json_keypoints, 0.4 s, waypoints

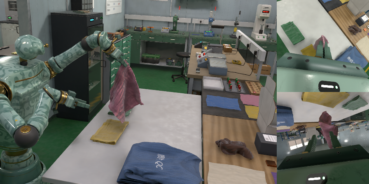R 442 12 1037, 67 61 -42, -68 74 0, 43. L 603 188 1230, 50 50 -71, 71 -71 0, 3. Base. Camera 974 -1239 1599, -18 92 -34, 98 21 5
{"right": {"points": [361.6, -61.5, 1087.4, 463.2, -11.5, 1036.7, 420.4, 35.2, 1036.6]}, "left": {"points": [543.2, 128.8, 1315.3, 611.2, 180.2, 1230.1, 595.1, 196.4, 1230.1]}, "base": [0.0, 0.0, 0.000]}

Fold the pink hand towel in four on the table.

{"left": {"points": [543.4, 128.9, 1315.3, 610.4, 181.4, 1230.1, 596.3, 195.6, 1230.1]}, "base": [0.0, 0.1, 0.000]}
